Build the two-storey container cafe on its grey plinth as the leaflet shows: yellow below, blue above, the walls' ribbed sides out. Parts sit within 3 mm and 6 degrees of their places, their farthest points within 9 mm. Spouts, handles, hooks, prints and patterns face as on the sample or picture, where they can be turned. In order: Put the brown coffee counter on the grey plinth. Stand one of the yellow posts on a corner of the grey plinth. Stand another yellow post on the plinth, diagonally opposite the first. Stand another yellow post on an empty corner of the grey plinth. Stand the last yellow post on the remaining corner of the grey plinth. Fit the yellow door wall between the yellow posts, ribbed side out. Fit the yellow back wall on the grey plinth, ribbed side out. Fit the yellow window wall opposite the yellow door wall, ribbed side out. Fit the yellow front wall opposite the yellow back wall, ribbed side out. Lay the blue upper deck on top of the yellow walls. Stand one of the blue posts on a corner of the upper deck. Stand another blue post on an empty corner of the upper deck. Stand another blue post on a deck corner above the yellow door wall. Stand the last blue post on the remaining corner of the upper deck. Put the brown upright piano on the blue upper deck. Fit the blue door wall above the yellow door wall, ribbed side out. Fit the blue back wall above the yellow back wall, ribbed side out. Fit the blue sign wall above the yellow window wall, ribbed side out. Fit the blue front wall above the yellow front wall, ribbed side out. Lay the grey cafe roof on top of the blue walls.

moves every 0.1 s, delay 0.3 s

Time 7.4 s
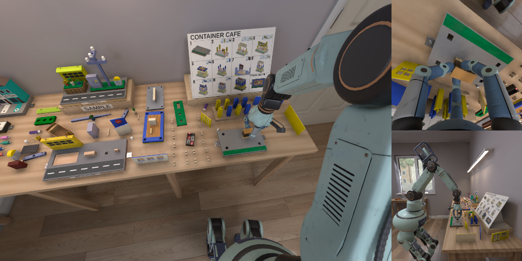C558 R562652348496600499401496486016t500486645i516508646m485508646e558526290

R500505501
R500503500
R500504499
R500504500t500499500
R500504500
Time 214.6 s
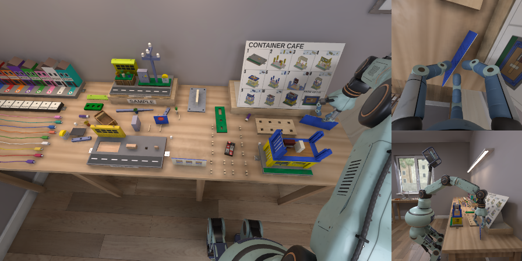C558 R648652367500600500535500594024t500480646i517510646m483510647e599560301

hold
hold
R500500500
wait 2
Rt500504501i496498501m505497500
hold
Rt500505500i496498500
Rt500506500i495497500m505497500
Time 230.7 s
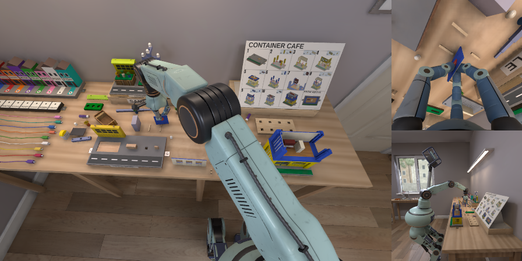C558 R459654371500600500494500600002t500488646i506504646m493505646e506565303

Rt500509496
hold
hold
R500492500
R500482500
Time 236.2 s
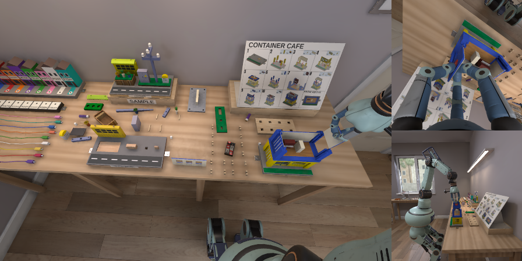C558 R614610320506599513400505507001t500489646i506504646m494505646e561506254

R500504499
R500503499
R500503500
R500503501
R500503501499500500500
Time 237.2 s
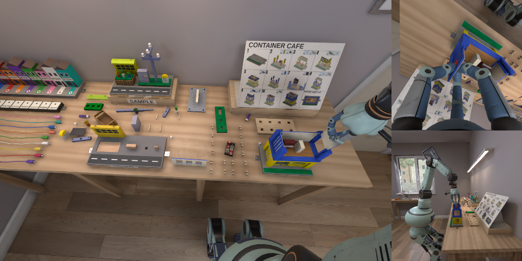C558 R614614320505599512400505507001t500489646i506504646m494505646e563507256

R500519504493500500500
R501521504494500501500
R500518502497500500500
R500515501499500500500
R500514500499500500500
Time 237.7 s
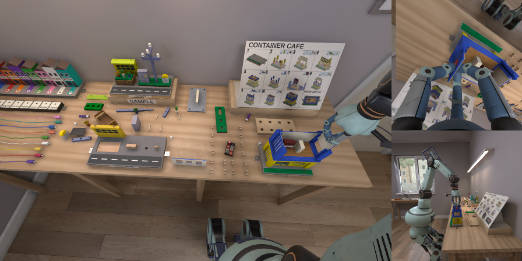C558 R614622321505600505400504507001t500489646i506504646m494505646e566509261

R501511500
R500508500
R500506500
R500506500
R500504500
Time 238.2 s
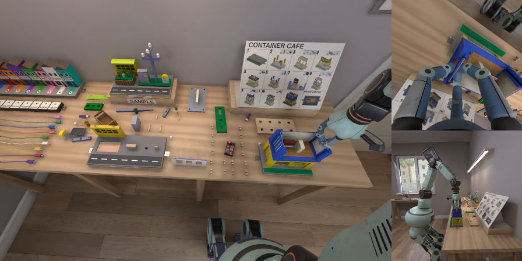C558 R614628321505600503400505506001t500489646i506504646m494505646e569511265

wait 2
Rt500505498i495496497m505496497
Rt500501500i499500500m501500500
Rt500498500i502501500m498501500
Rt500496500i503502500m496502500
Rt500496499i503502499
hold
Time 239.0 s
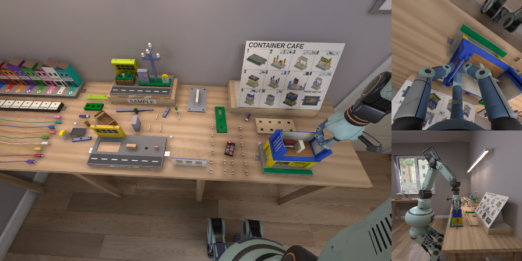C558 R614629321505600504400505506003t500488647i507505646m494505646e569512266

Rt500499500i503502500m497501500
Ri503501501m497501501
Ri503501501m497501501
Rm497501501
hold
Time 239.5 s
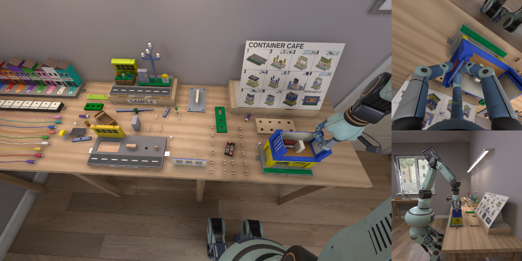C558 R614629321505600504400505506012t500484646i511507646m489507646e569512266

Rm497501500
Ri501500500
R500494500
R500483500m498501501
R495471500500498500500
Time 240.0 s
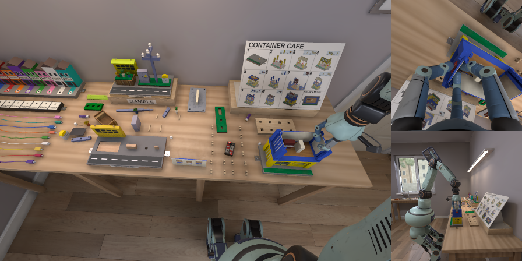C558 R614629321505600504400505506014t500484647i513508646m487508646e569512266

R485462499500495500500m500500501
R470469498499490500500m501499500
R456488498499484501500
R448502498499480501500
R446507498499479501500
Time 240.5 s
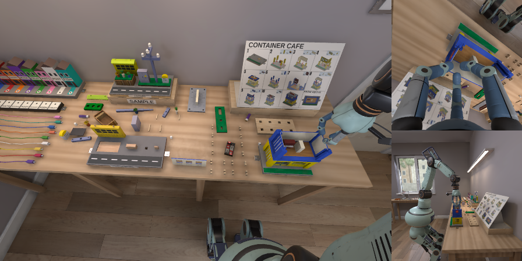C558 R607615321505600504400505498016t500484647i513508646m486508647e562507257

R444508497499478501500
R445508497500479501500
R445509497500479501500
R445509497499479502500
R445509497499479502500
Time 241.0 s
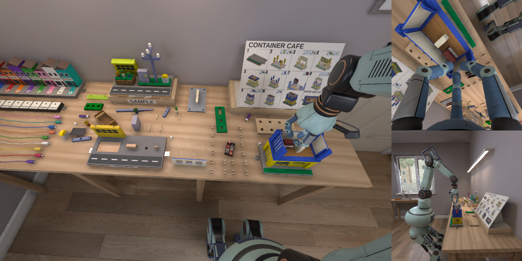C558 R575618319503600504410505457015t500484647i513508646m486508647e555504249

R446508497499480501500
R444508497499479501500
R445509497499479501500
R445510497499479501500
R445509497499479501500
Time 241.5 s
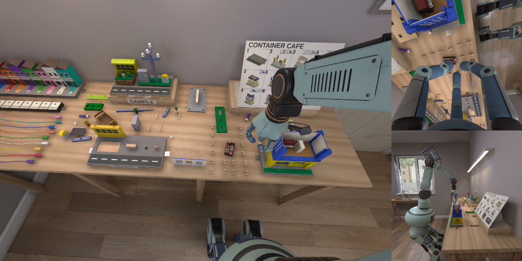C558 R545622318502600503433503425015t500484647i513508646m486508647e553504249

R445509498499480501500
R445508498499480501500
R445510498499479501500
R447513498499480501500
R453522498499482501500
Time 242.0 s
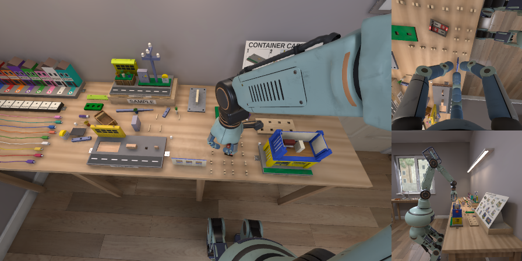C558 R514627316501600501467502406015t500484647i513508646m486508647e547507257

R462535498499486501500
R476538499499491501500
R489533500
R497521500
R500509500501500501500
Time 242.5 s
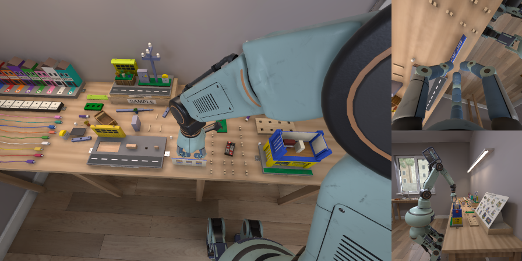C558 R495642315501600499493500400015t500484647i513508646m486508647e534514270

hold
hold
hold
hold
R499504500t500496500i504502500m497502500
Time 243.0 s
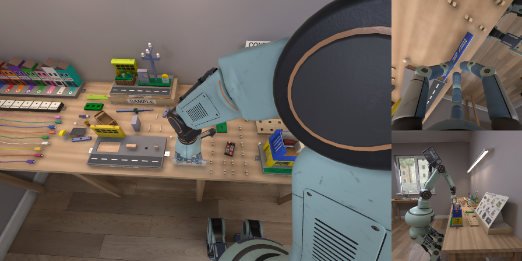C558 R494646315500600500493500400015t500484647i513508646m486508647e531517273

R498508501
R498509501m497502500
R498509501
R499510500
R499511500
R500511500
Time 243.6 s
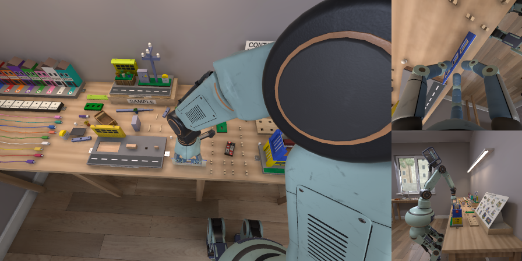C558 R493649315500600500493500400023t500480647i517510646m483510647e529518275

R500509500
R500505500
R500502500
R500501500
hold
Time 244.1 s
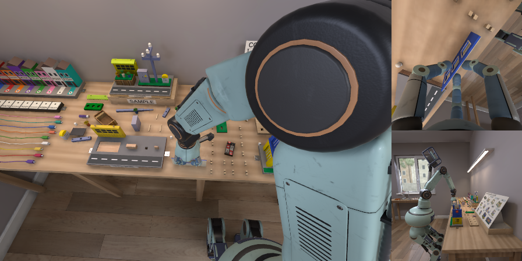C558 R493654315500600500493500400023t500480647i517510646m483510647e527521278

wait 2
Rt500505500i496498500m504497500
hold
Rt500505500i496498500m505497500
Rt500505500i496498500m505498500
Rt500505500i496498500m505498500
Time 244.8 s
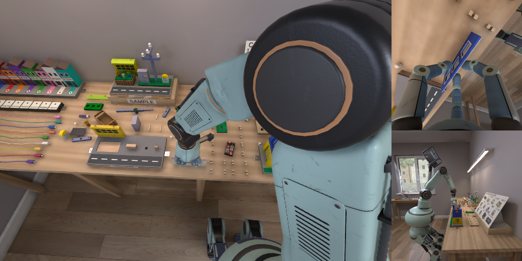C558 R493655315500600500493500400018t500483647i515509647m485508647e527521278

Rt500505500i496498500m505497500
Rt500505500i496497500m505497500
Rt500500499i496497500m500499500
Rt500499499i495497500
Ri495496499
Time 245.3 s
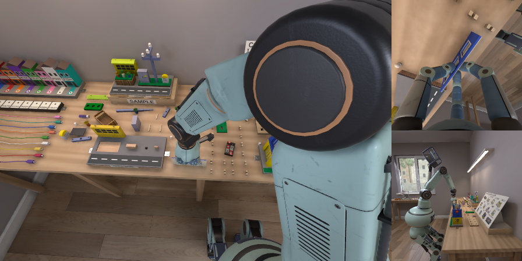C558 R493655315500600500493500400006t500489647i510506647m491506648e527521278

Rt500503499i498498498m504497498
Rt500508497i495496496m509495496
Rt500512495i492494494m513492493
Rt500512494i490493493m512492493
Rm510492493
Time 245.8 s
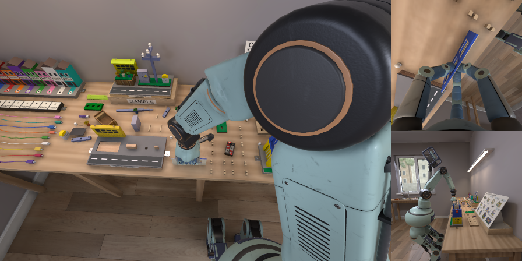C558 R493655315500600500493500400002t500488647i507505646m493505647e527521278

Ri490492493
Rt500510495m509491493
hold
hold
R500493500
R500483500
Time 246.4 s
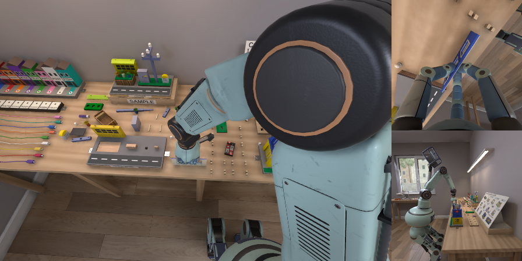C558 R493655315500600500493500400001t500489647i506504646m494505646e527521278

R500471500
R500461500
R501454500499502500500m508490494
R505450501499505500500
R515452500500513500500
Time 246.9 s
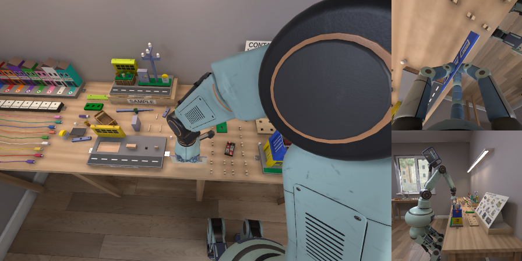C558 R493643315500600501493501400001t500489647i506504646m494504646e532516272

R526459500500523500500i491492494
R534470500500530499500
R538481500500533499500
R539488500500535499500
R539491500500534499500
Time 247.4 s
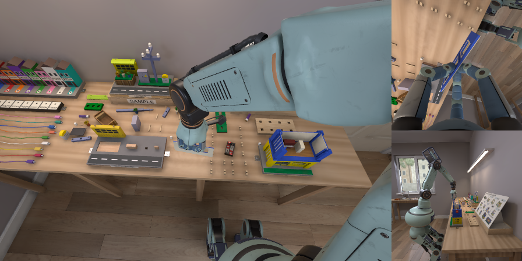C558 R501621315500600501468500405001t500489647i506504646m494504646e545507257

R539492499500534499500
R539492499500535499500
R539492500500535499500t500511494i492492494m507490493
R539491500500535499500
R540491500500535499500
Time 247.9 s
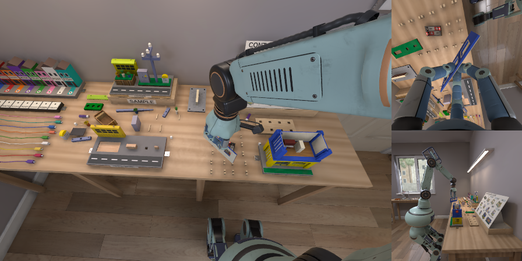C558 R523614315500600501417501445001t500489647i506504646m494504646e552504247

R539492500500534499500
R539492500500534499500
R539491500500535499500
R538491500500534499500
R539492500500534499500i493492495m506490495
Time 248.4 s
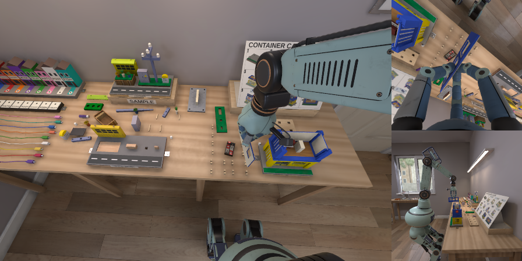C558 R545610315501600500400501508001t500489647i506504646m494504646e554503240

R539492500500534499500
R539491500499535499500
R539491500499534499500
R540491500500535499500
R539492500500534498500
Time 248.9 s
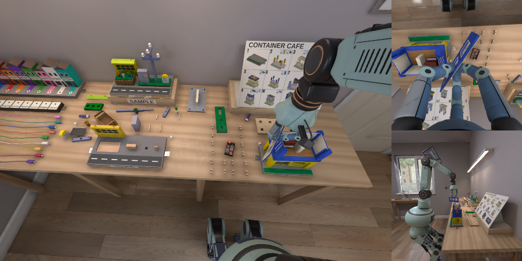C558 R568604315501600499431501572001t500489647i506503646m494504646e552502239

R539493500499534498500
R538500500499533499500
R534509500500530499500
R522516500500520499500
R508518500500508499500t501512494i494491495m506490495
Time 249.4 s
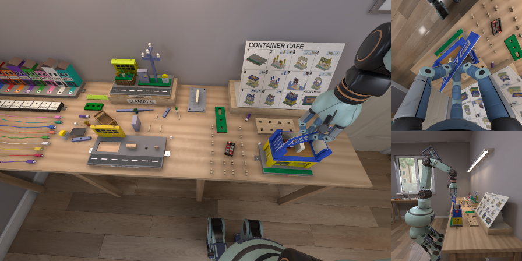C558 R590601314501600498489502599001t500489647i506503646m494503646e554503245

R501512500
R500504500
hold
hold
R498503500499499497500
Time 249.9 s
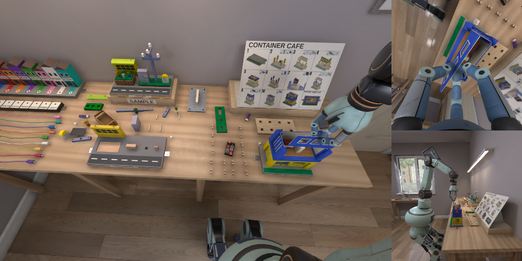C558 R596608314501600498508502600001t500488647i506503646m494503646e557504249

R496507500497497494500
R497506500498498495500
R499504500
R501504499
R500504500
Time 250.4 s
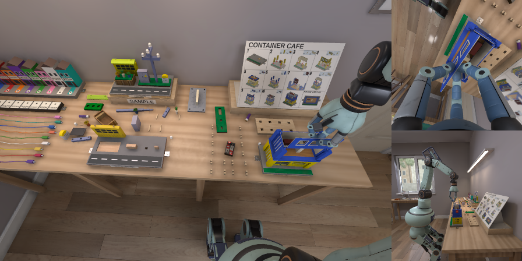C558 R595610314508600495506504600001t500488647i506503646m494503646e556505250

R500504500
R500505500
R499505500
R499505500
R500504500
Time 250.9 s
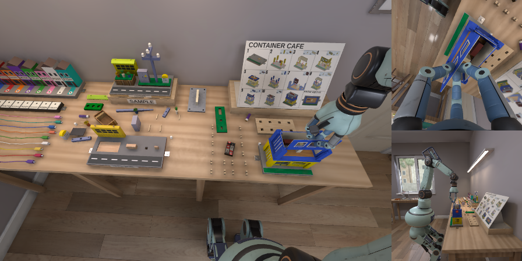C558 R595612314508600495506504600001t500488647i506503646m494503646e557505251

R500503500
R501503500
R501503500500500501500
hold
Rt501513493i494492495m505490495
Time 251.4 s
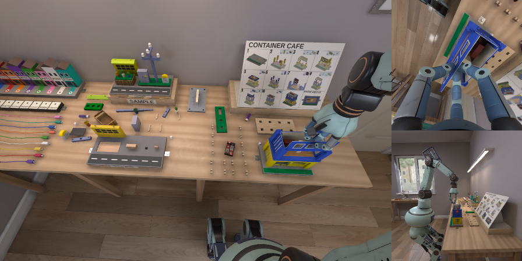C558 R595615314508600495506504600001t500488647i506503646m494503646e557505252

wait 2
Rt501519489i488488491m511487491
R500502500t501521487i486486488m514485488
R501510500500500502500t501522487i485486488
R503518500500500504500t501520489
R503520500500500503500t501520489
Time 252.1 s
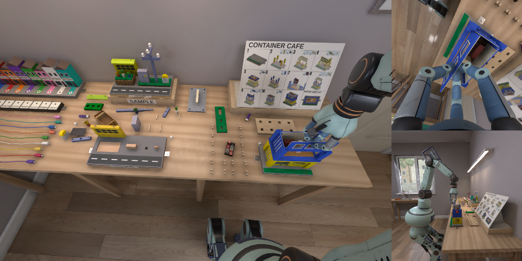C558 R595616314507600495506504600000t500489646i506503646m494503646e558505252

R501518500
R500515499500500501500t501520488i486486488m513485488
R500513499
R501511500
R500508500
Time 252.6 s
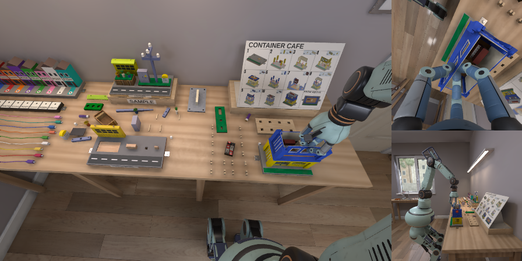C558 R596624314502600495506505600000t500489647i506503646m494503646e561507258

R500506500
R500505500
R500503500
hold
hold
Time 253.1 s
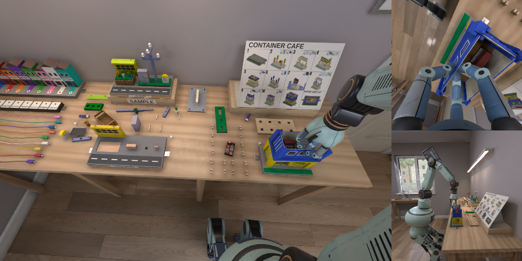C558 R596629314502600495506505600000t500489646i506503646m494503646e562508261

Rt501510495i493493495m507493495
Rt500501500i499500500m501500500
Rt500498500i502501500m498501500
Rt500496500i504502500m496502500
Rt500493499i507504500m492504500
Rt500493499i508505500m492504500
Rt500497500
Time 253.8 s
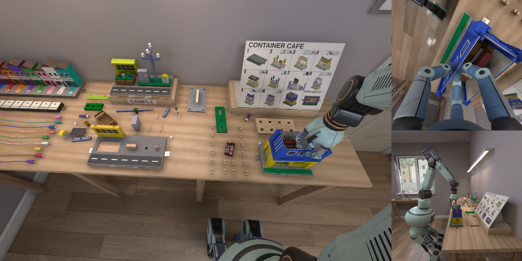C558 R596629314502600495506505600005t500486647i508504646m493505646e562509261

Rt500501500i503502500
hold
hold
hold
R500489500t500492500i507504500m493504500
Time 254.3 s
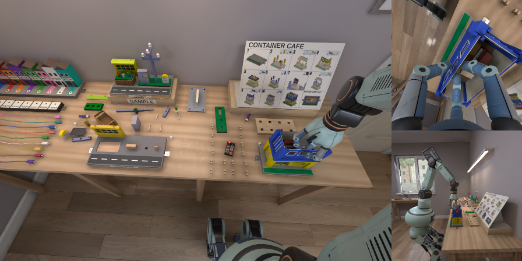C558 R596629314502600495506505600019t500482646i515509646m485509646e562509261

R500477500
R500464500
R500456500
R500460500
R500473500
R501487501
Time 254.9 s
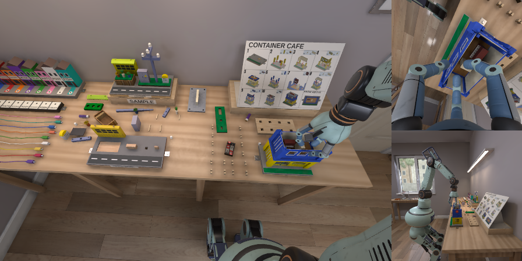C558 R596617314502600496506504600033t500475646i521512646m479512646e558506253

hold
R500500500
hold
hold
B500503500
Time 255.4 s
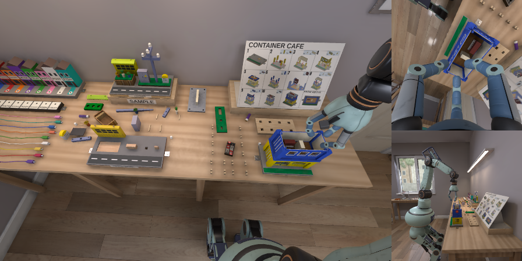C558 R596607314502600495506505600035t500474646i522513646m478513646e557505250

B501508500
B502514500
B502520499
B503525499
B503529499
B504533499
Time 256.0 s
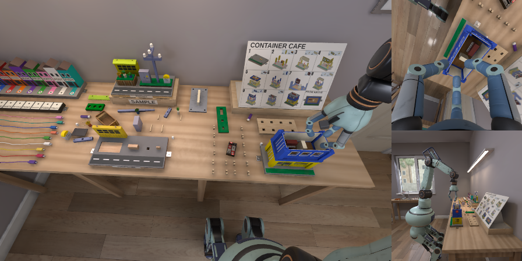C558 R596607314502600495506505600035t500474646i522513646m478513646e555505250

B504534499
B504535499
B504535499
B504534499
B503531499
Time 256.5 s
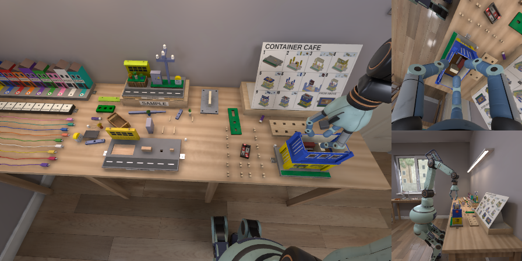C558 R596607314502600495506505600035t500474646i522513646m478513646e555505250

B503529499
B503524500
B502519500
B501514499
B501509499
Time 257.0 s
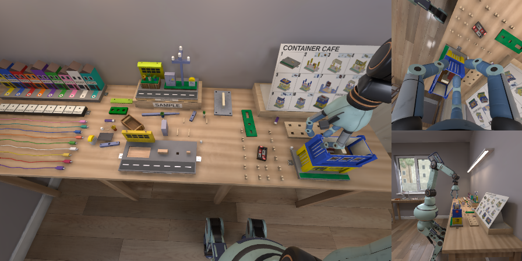C558 R596607314502600495506505600035t500474646i522513646m478513646e556505250

hold
hold
hold
hold
hold
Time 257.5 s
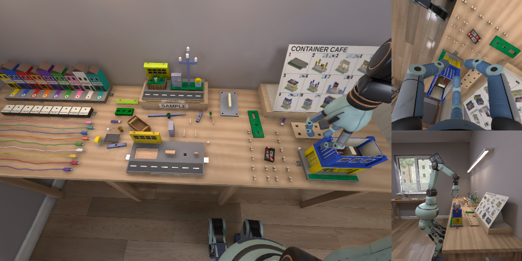C558 R596607314502600495506505600035t500474646i522513646m478513646e557505250

hold
hold
R494503509500495500500
R488506521500489500500
R481509533501484500500
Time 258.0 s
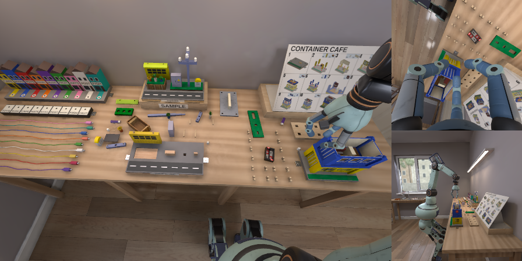C558 R596607314502600495506505600035t500474646i522513646m478513646e557505250

R476512541501479500500
R473513545501477501500
R473513546501477501500
R473513546502476501500
R473513546502476501500
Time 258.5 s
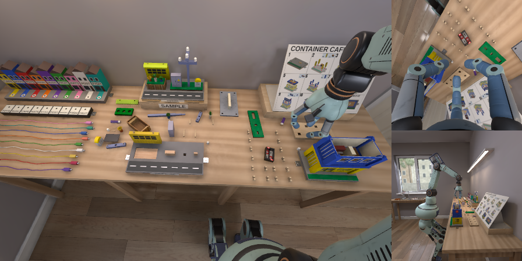C558 R587612330504600496478504597035t500474646i522513646m478513646e559509262

R473513546502476500500
R472514547501476500500
R473514547501476501500
R473513547502477501500
R473513546502477501500
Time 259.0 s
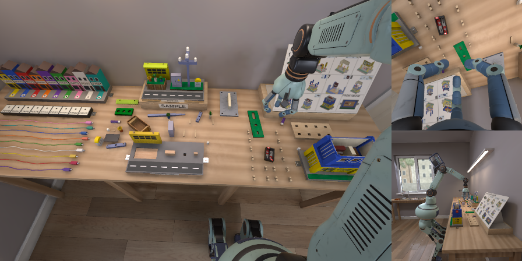C558 R572619355504600499438503578035t500474646i522513646m478513646e558519281

R473513545501476501500
R473514547501476502500
R474515547502477502500
R475521543502478501500
R478528538501480501500
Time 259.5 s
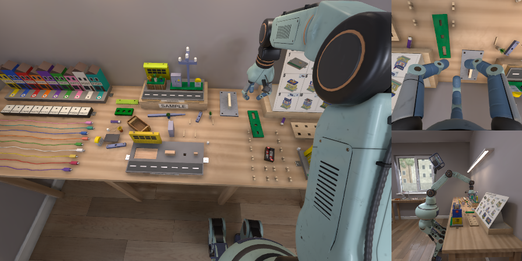C558 R555627383502600501408501539035t500474646i522513646m478513646e554537300

R484538529501485501500
R490545520501490500500
R495539511501495500500
R498527504
R500514500
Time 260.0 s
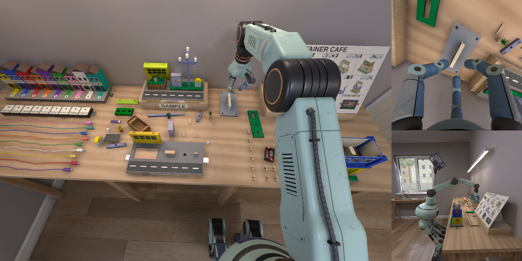C558 R545644401500600502400500507035t500474646i522513646m478513646e549563315

R500505499501500500500
hold
hold
R500509501
R500518502
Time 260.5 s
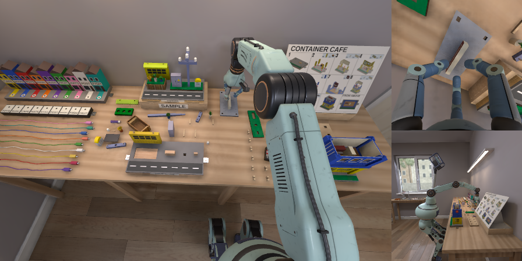C558 R544652402500600503400500506035t500474646i522513646m478513646e549567316

R500519501
R500513501
R500510500
R500509500
R500506500
